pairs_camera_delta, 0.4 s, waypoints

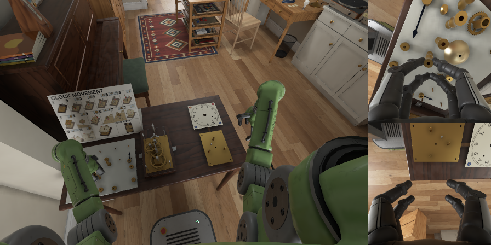R 303 37 764, 0 57 82, -22 -80 56, 69, tips 18 -43 147, 18 42 147, -18 42 147, -18 -42 146. L -427 248 794, 0 57 82, -68 -60 41, 9, tips 19 11 146, 18 -15 146, -18 -4 146, -18 7 146. Base. Camera 858, 0 -57 -82

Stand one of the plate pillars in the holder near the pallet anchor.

R: position x=+0 y=+0 z=+0 grip=+1 thumb thumb_x=+0 thumb_y=+0 thumb_z=+0 index index_x=+0 index_y=+0 index_z=+0 middle middle_x=+0 middle_y=+0 middle_z=+0 ring ring_x=+0 ring_y=+0 ring_z=+0 | L: position x=+0 y=-14 z=-21 grip=-9 thumb thumb_x=+0 thumb_y=-13 thumb_z=-5 index index_x=+0 index_y=+19 index_z=-8 middle middle_x=+0 middle_y=+19 middle_z=-10 ring ring_x=+0 ring_y=-18 ring_z=-9 | base forward=+0 left=+0 turn_left=+0.0
